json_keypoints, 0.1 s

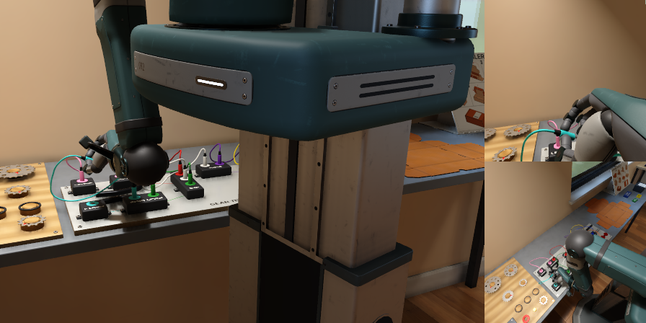R 54 -490 112, 40 -75 -53, -66 -63 39, 0, tips 14 36 105, 21 53 107, 6 46 63. Base. Camera 397 457 426, -59 -75 -31, -79 62 2
{"arm": {"points": [6.3, -400.1, 176.4, 60.5, -483.4, 108.4, 47.2, -496.1, 116.3], "thumb": [13.6, 36.1, 105.4], "index": [20.6, 53.4, 107.4], "middle": [6.3, 45.6, 62.6]}, "base": [0.0, 0.0, 0.000]}

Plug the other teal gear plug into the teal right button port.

{"arm": {"points": [6.3, -399.9, 176.0, 60.7, -483.2, 108.0, 47.2, -496.0, 116.0], "thumb": [17.4, 42.2, 102.3], "index": [20.8, 47.0, 103.2], "middle": [6.3, 45.2, 62.0]}, "base": [0.1, 0.0, 0.000]}
